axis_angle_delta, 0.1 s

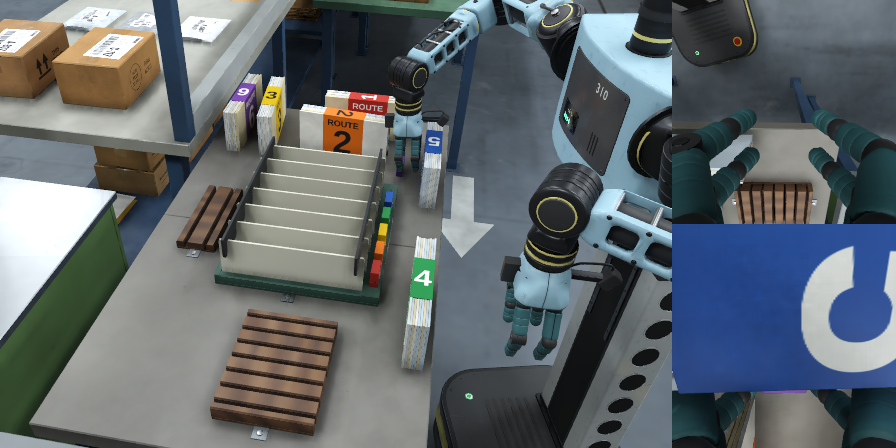R 328 -346 11, -10 3 -100, 26 96 0, 31, tips 19 -24 131, 19 23 131, -19 26 131, -19 -26 131. L 309 342 182, 0 0 -100, 25 97 0, 43, tips 19 30 131, 19 -30 131, -19 -29 131, -19 30 132. Base. Camera 625 881 811, -8 -78 -62, -100 8 2

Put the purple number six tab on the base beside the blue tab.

right position: 0.0 0.0 0.1; gripper: 3.2; thumb: 0.0 0.0 0.1; index: 0.0 0.2 0.0; middle: 0.0 -0.2 0.0; ring: 0.0 0.2 0.0
left position: 0.0 0.0 0.0; gripper: 4.3; thumb: 0.0 0.0 0.0; index: 0.0 -0.1 0.0; middle: 0.0 0.0 0.0; ring: 0.0 0.0 0.0
base: 0.0 0.0 0.0
